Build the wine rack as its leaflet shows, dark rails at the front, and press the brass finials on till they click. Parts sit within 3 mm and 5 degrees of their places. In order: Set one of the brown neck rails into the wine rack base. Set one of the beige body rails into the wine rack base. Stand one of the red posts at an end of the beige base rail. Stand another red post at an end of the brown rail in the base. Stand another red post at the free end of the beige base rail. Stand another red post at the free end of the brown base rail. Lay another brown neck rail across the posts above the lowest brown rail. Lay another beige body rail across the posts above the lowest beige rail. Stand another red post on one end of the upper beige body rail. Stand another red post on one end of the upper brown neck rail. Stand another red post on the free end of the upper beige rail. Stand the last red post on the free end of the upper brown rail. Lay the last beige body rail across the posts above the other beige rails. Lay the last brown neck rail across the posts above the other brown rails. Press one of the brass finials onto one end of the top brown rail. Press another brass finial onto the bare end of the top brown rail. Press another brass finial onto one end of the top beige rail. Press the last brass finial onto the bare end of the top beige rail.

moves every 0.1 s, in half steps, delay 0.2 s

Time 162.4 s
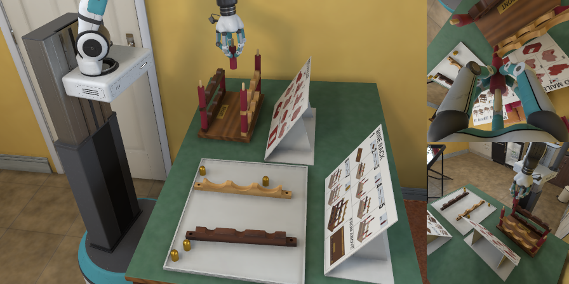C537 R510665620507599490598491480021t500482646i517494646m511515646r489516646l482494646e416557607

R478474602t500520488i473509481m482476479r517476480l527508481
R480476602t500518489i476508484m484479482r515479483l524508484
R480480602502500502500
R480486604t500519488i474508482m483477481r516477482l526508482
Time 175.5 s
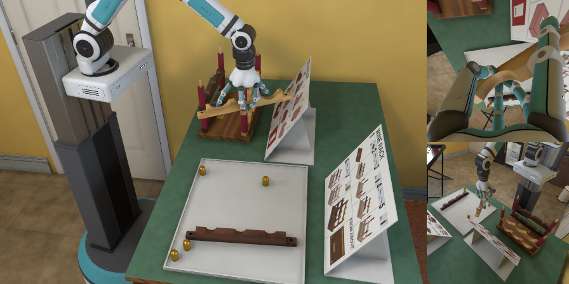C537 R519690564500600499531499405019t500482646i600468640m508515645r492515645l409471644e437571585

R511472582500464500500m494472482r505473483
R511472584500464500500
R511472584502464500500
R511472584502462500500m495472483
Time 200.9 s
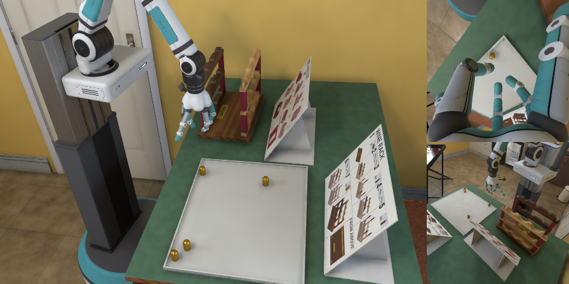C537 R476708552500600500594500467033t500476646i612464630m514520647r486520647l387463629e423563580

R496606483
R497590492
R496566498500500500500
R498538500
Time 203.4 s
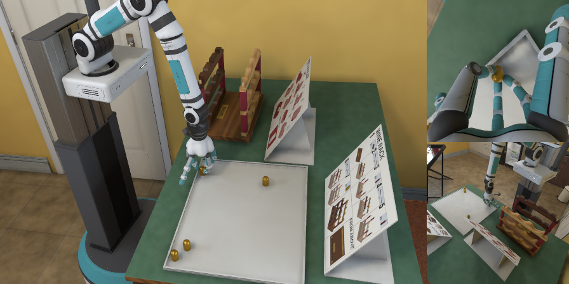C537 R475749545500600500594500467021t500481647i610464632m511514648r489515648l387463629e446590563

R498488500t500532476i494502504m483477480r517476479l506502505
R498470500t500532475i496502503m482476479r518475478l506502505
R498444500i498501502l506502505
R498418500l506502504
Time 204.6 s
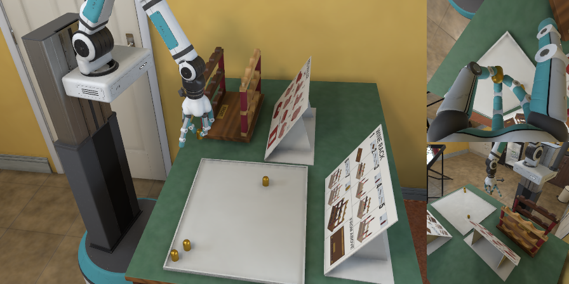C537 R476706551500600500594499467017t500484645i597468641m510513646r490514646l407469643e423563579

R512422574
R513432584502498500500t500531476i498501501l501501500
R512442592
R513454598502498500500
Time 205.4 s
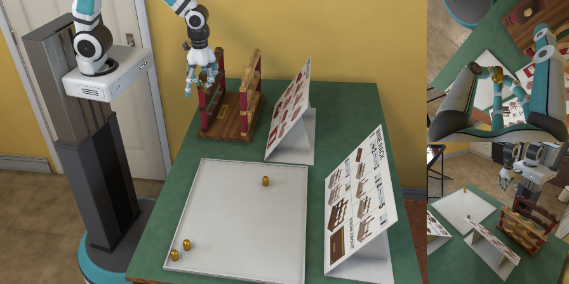C537 R482679587500600499595500470017t500484645i592470644m509513646r490514646l411471645e403553598

R516486609502498500500
R516486607502496500500
R516486607
R516486607502496500500
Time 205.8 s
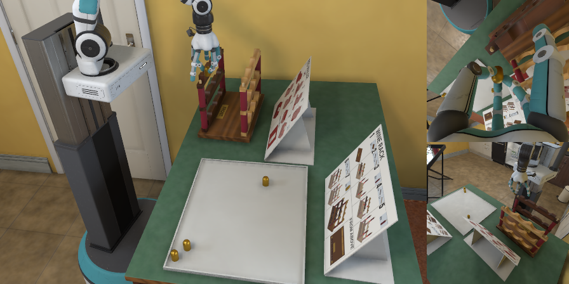C537 R485676608500600499596500471017t500484645i591470645m509513646r490514646l411471645e403552603

R516486609
R516484609502496498500
R516486607
R514486606502496500500
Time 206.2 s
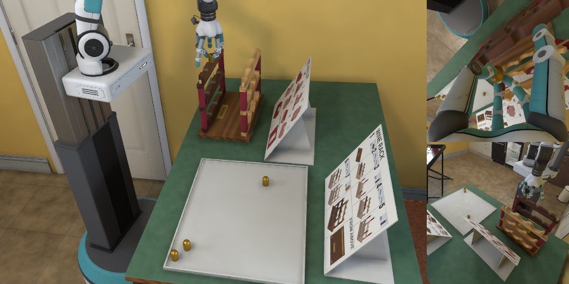C537 R489672634500600499597500474017t500484645i591470645m509513646r490514646l411471645e407554608

R514488606
R516488607502498500500
R516492609502498500500
R514496608500496500500
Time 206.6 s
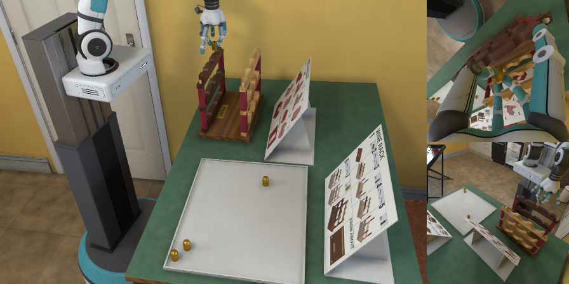C537 R493670658500600500597500477017t500484645i591470645m509513646r490514646l411471645e413557616

R512502604
R513510598502498498500
R511520578
R505528547
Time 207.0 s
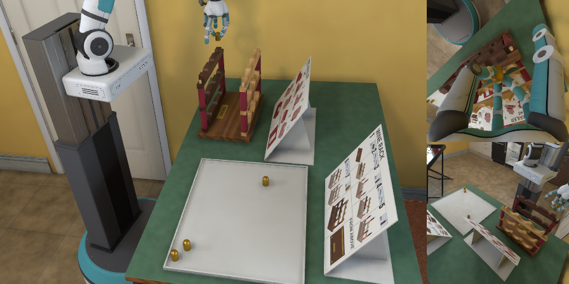C537 R497670681500600499598500478017t500484645i591470645m509513646r490514646l411471645e420563627

R500524520
R500512504
R498500498
hold
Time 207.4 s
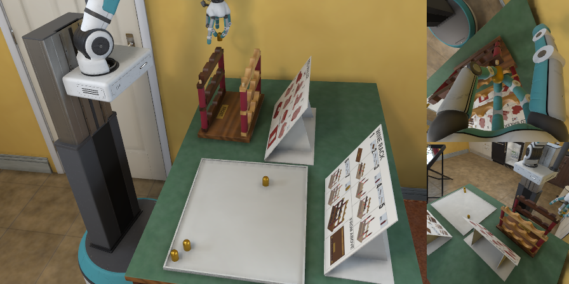C537 R498675691500600500598500479017t500484645i591470645m509513646r490514646l411471645e425568634

hold
R494506497498500498500
R492514497495500493500t500531477m483475478r518474477
R494520497
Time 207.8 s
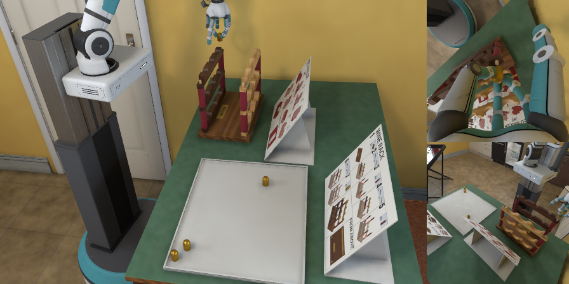C537 R498675691500600500598500479017t500484645i591470645m509513646r490514646l411471645e425568634

R496522498
R498522498
R498520498
R496516498
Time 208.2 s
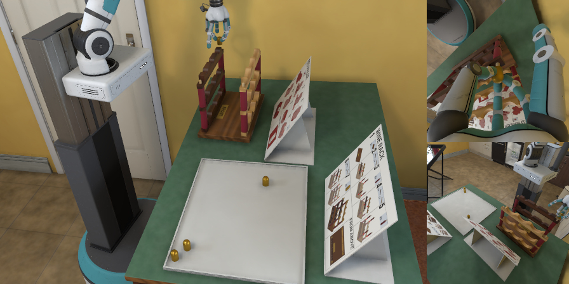C537 R498680690503600498598497479017t500484645i591470645m510513646r490514646l411471645e425569635

R496512498
R498510500
R498510500
R498512498
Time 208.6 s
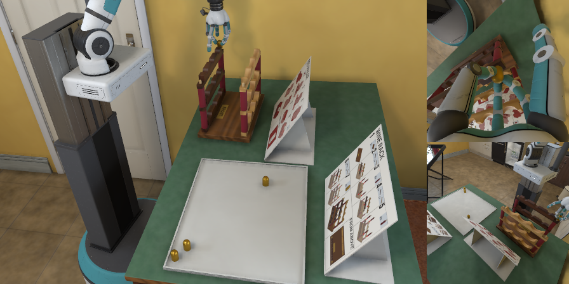C537 R498684690503600498598497479017t500484645i591470645m510513646r490514646l411471645e426570636

R496514498
R498516498
R496520498
R496526498
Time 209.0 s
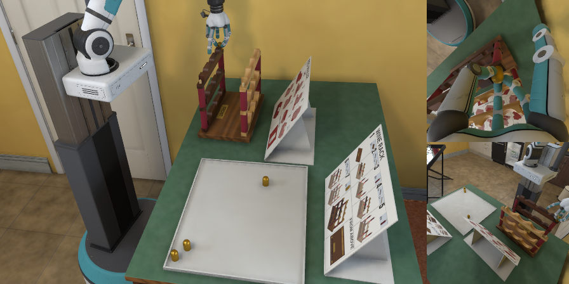C537 R498687690503600498598497479017t500484645i591470645m510513646r490514646l411471645e427571637

R498532498t500532475m482476478r518475478
R498536498
R496538496
R494538495
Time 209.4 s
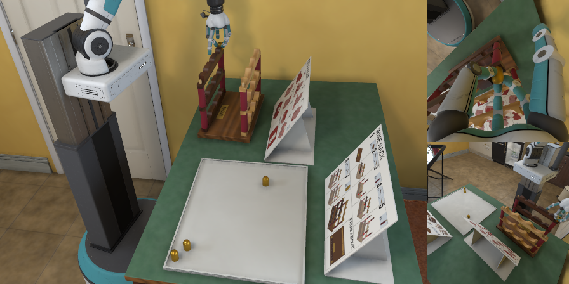C537 R498687691504600498598496479017t500485644i591470645m510513645r491514646l411471645e428572637

Rt500530477m482475479
R497524494
R497512494
R496502496
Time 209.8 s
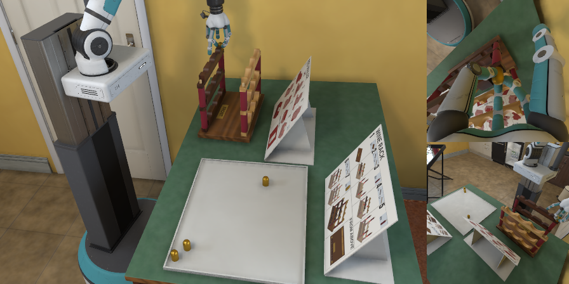C537 R498687691504600498598496479017t500485644i591470645m509514645r490515646l411471645e428572638

R496494496
R496490496
R496490496
R496490498
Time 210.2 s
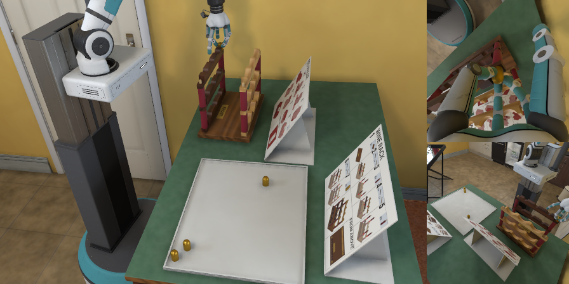C537 R498687691503600498598497479017t500485644i591470645m510514646r490515646l411471645e427571637

hold
hold
hold
R498504498
R498508498
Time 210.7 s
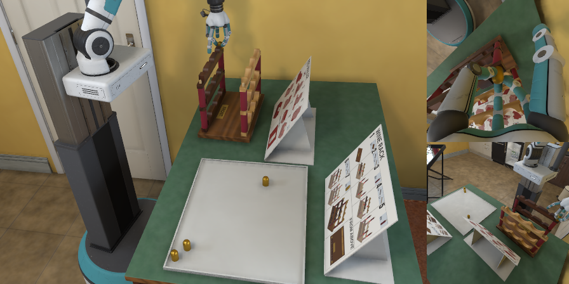C537 R498686690503600498598497479017t500485644i591470645m510514646r490515646l411471645e427571637

R498506498
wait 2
Rt500517490m490486491r510486491
Rt500501500m500499500r500499500
Rt500499500m500501500r500501500
R496502498
Rt500500499m500500499r500500499
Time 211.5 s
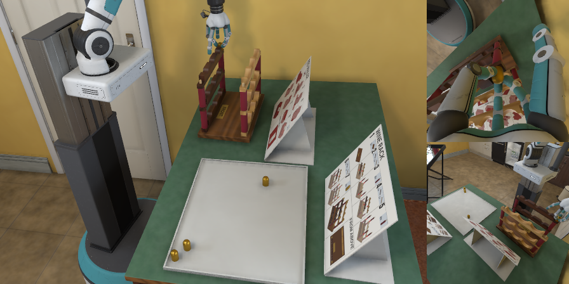C537 R498687690503600498598497479019t500484645i591470645m510514646r490515646l411471645e427571637

Rt500500499m500500499r499500499
Rt500497499m502502499r498502499
Rm502503500r498503500
hold
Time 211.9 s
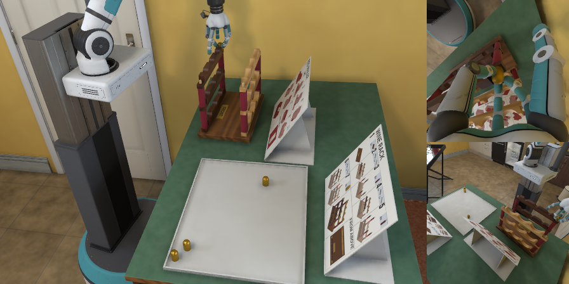C537 R498687690503600498598497479022t500482645i591470645m511516646r489516646l411471645e427571637

Rt500498501i509497495m502502501r498502501l490497495
R498488498t500498502i513496492l487496492
R496470496t500497502i513496492l487496492
R494450479i510497493l488496491
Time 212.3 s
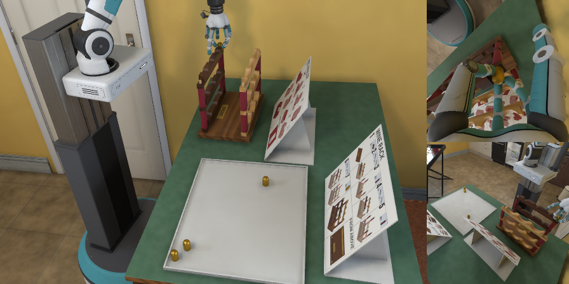C537 R498687690503600498598497479028t500479644i593470644m513518646r487519646l409470644e428571637

R491438453i509497493l491497494
R487442424l493498495
R485458404i505499496l495498496
R484478393i503499497
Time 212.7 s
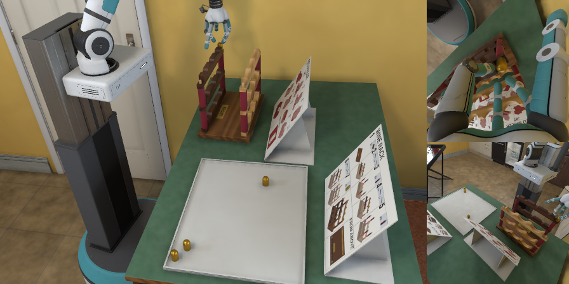C537 R497678686503600498598497479031t500476646i607465634m514519646r486520646l393465634e423566632

R483490389l498499498
R483500389i502499498
R483504389i503499497
R483508389
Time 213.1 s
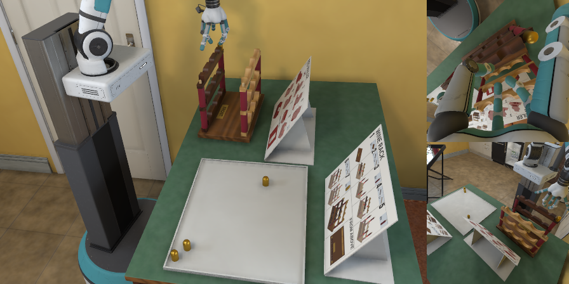C537 R494673664503600498598497479031t500476646i611464631m514519646r486520646l388464630e415559620

R482512391500500502500i501500499
R482514391i501500498
R483514389
R483514389i503499497
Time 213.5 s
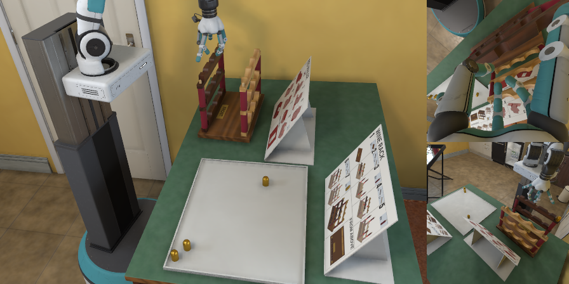C537 R490675640502600499598497479031t500476646i612464630m514519646r486520646l388463630e410555611

R482514391
R482514391
R484514390
R483514389
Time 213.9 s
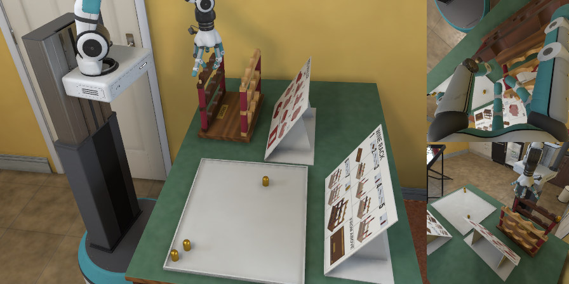C537 R487678616502600499598498479031t500476646i611464631m514519646r486520646l388463630e406553605

R483514389
R483514389
R483514389500502502500
R482514391
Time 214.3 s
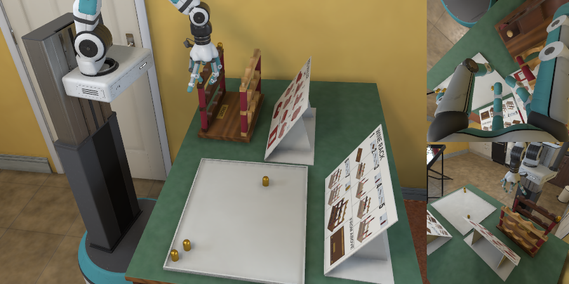C537 R484681593502600499598498479031t500476646i612464630m514519646r486520646l388463630e405553599

R484514391
R484514390
R484514390
R483516389
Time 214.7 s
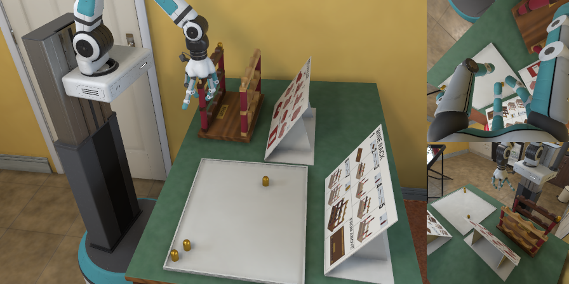C537 R480685569501600500598499478031t500476646i612464630m514519646r486520646l388463630e407554593

R484514390
R484514390
R482514391
R482516391500500500500
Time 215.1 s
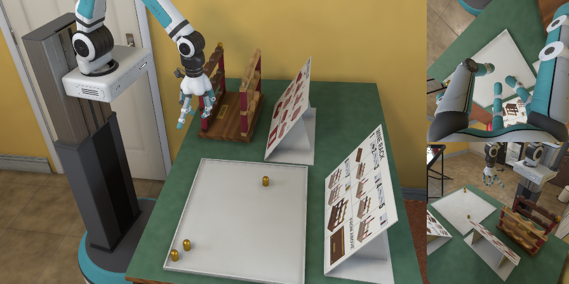C537 R477688546501600500598499478031t500476646i612464630m514519646r486520646l388463630e412557584

R484514391
R484514390
R482514391
R482516391
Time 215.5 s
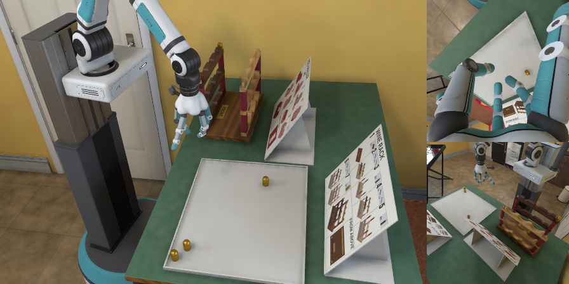C537 R474691525501600500598499478031t500476646i612464630m514519646r486520646l388463630e416562572

R482518391498500502500
R484524393
R484530395
R483536399
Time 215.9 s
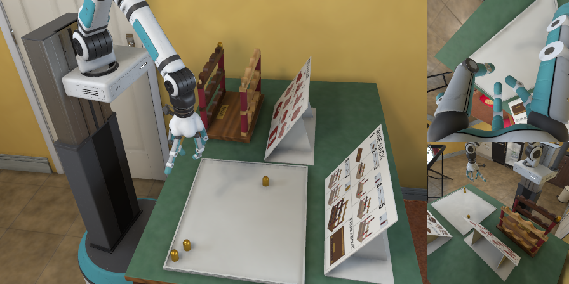C537 R471695501501600500598499478031t500476646i612464630m514519646r486520646l388463630e418569559

R485546404
R486556410500502500500
R487568418
R490580430
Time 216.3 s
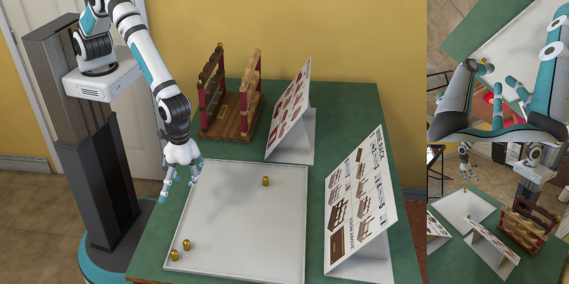C537 R467704476500600500598500478031t500476646i612464630m514519646r486520646l387463630e421582545

R490590445
R494596461
R495598475
R497586490
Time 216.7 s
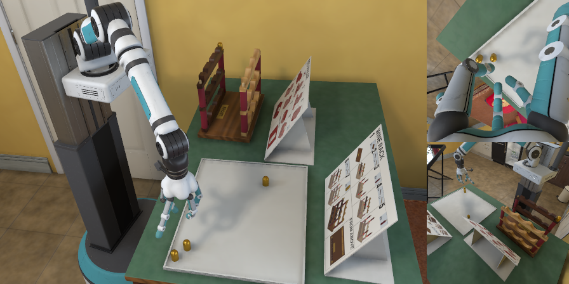C537 R465721460500600501598500478031t500476646i612464630m514519646r486520646l387463630e423600532

R500562498
R500534502
R500514504
hold
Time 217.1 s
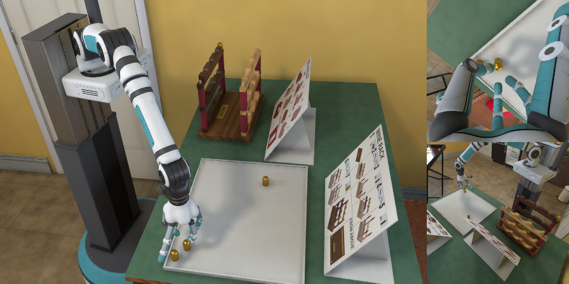C537 R464739456500600501597500478031t500476646i612464630m514519646r486520646l387463630e424615527

hold
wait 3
R500496504
hold
R500496504
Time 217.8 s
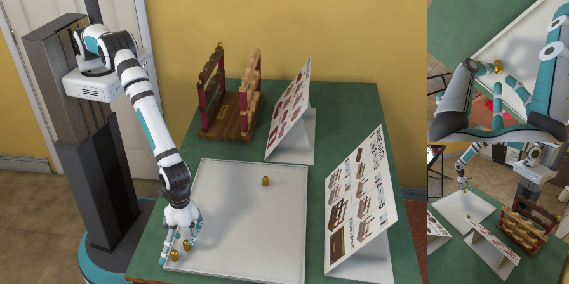C537 R465741456500600500597500478031t500476646i612464630m514519646r486520646l387463630e425616526

hold
hold
R500508504
R500518504
R498524504
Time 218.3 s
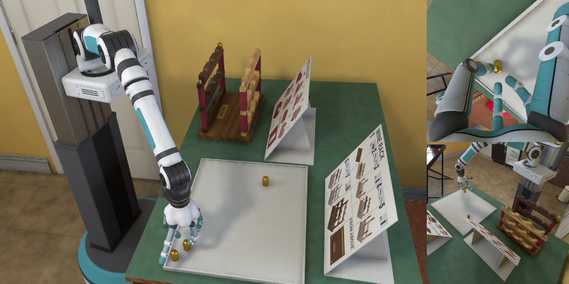C537 R465741456500600500597500478031t500476646i612464630m514519646r486520646l387463630e425616527

R498524502
R498522502
R498518504
R500508502
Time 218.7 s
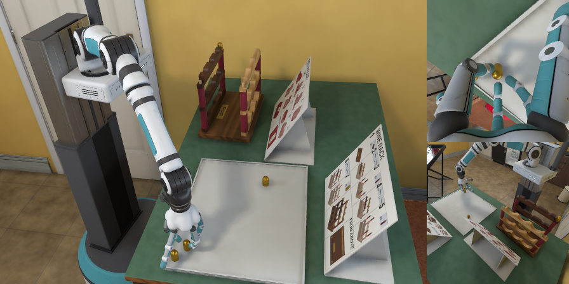C537 R465747457500600500597500478031t500476646i612464630m514519646r486520646l387463630e425620526

hold
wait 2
Rt500503500i501500499m498498500r502497500
Rt500506500m496495500r504494500
Rt500509500m495492500r505492500
